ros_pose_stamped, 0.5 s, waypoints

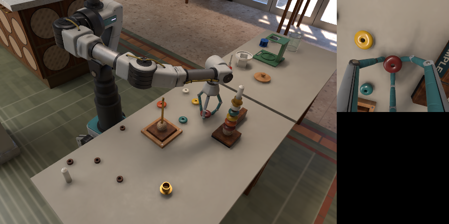R 616 111 13, 0 0 -100, 94 -35 0, 53, tips 0 -33 199, 28 16 200, -29 16 200. Base. Camera 912 -789 864, -37 63 -68, 84 54 5
pose: {position: {x: 0.6164, y: 0.1106, z: 0.0133}, orientation: {x: 0.822, y: 0.570, z: 0.000, w: 0.000}}
gripper: {position: 0.0529}
thumb: {thumb_x: 0.0000, thumb_y: -0.0330, thumb_z: 0.1994}
index: {index_x: 0.0282, index_y: 0.0163, index_z: 0.1996}
middle: {middle_x: -0.0286, middle_y: 0.0162, middle_z: 0.1996}
base: {forward: 0.0000, left: 0.0000, turn_left: 0.000}

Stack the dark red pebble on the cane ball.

pose: {position: {x: 0.5946, y: 0.0681, z: 0.0871}, orientation: {x: 0.822, y: 0.570, z: 0.000, w: 0.001}}
gripper: {position: 0.0363}
thumb: {thumb_x: 0.0000, thumb_y: -0.0222, thumb_z: 0.1969}
index: {index_x: 0.0152, index_y: 0.0083, index_z: 0.1956}
middle: {middle_x: -0.0140, middle_y: 0.0077, middle_z: 0.1959}
